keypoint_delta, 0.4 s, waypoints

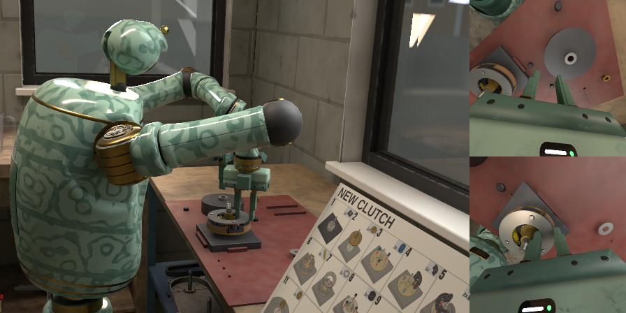R 50 491 1379, 0 100 0, 98 0 -22, 25. L 0 460 1542, 0 100 1, 46 -1 89, 32. Base. Camera 571, 1 24 97, 100 -5 0

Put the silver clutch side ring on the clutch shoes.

R500504500512499497487499503 L500500500 B500500500
